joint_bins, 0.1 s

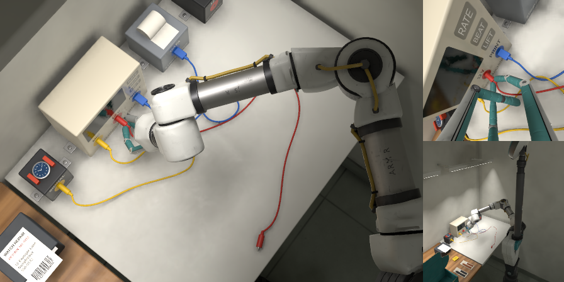R joints 111 48 -118 97 -114 53 64, 701 -232 893, 58 -4 -81, -81 5 -58, 35, tips 0 54 154, 6 4 201, -9 4 200. Torso joints 305. Base. Camera 289 23 2263, 16 -23 -96, -82 -57 0

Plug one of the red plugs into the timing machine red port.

128 128 128 128 128 128 128 38 128 128 128 139 138 132 125 138 131 128 128 128 128
